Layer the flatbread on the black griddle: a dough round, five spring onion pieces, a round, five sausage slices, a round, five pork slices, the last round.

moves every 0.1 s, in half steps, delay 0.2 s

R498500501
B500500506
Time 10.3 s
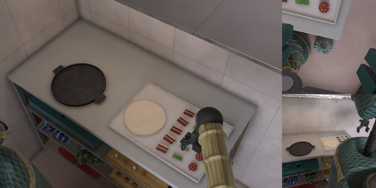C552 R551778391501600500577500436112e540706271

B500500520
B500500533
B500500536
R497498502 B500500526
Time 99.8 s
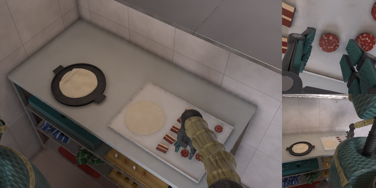C552 R546827423500600500584500445055e550708319

hold
R497498502
hold
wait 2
R501510502
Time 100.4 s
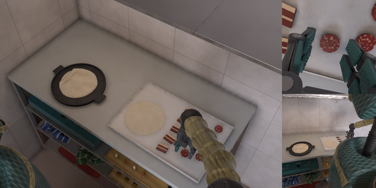C552 R545826423500600500584500445055e549708319

R503520500
R503524500
R500520500500498500490e506514505
R500514500
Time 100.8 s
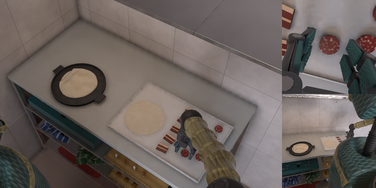C552 R546829424500600500584500445055e550709321

R500508500
hold
hold
hold
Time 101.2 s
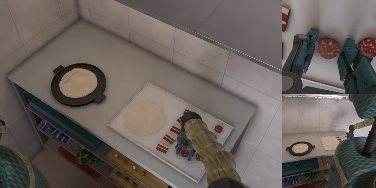C552 R546832424500600500584500446045e550710321

R498504501498500501490
hold
hold
R499506498
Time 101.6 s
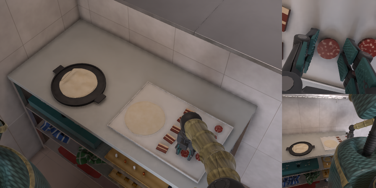C552 R546831424500600500584500446040e550710321

R499500498
R499492498
R497480502
R492466506
R486462511
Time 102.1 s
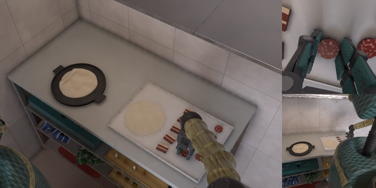C552 R546831424500600500584500446035e550710321

R479466516e494486505
R481478515
R490490507
hold
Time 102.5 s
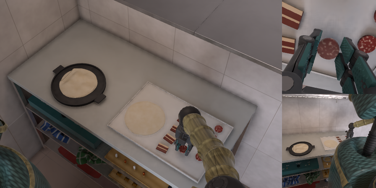C552 R543824426500600500584500446035e549707321

hold
hold
hold
R483498513
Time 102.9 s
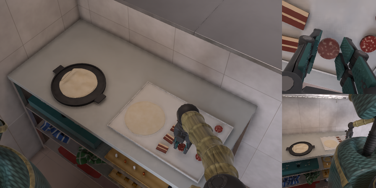C552 R542823427500600499584500446035e548706322

R464496528
R441494545e486484554
R425494557e482484569
R418494563e477480578
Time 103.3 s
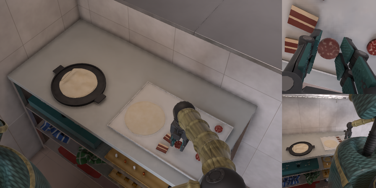C552 R537822431500600500584500446035e547704326

R417492566e472480582
R414494566e469482582
R414494566e468486583
R417496566e465488582
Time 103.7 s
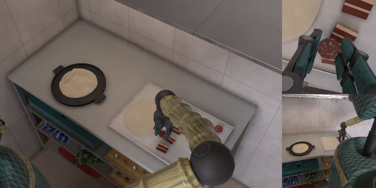C552 R519821445500600499584500446035e542700343

R416498567e462492582
R416498567e459494582
R414500566e457496579
R417500566e454500578
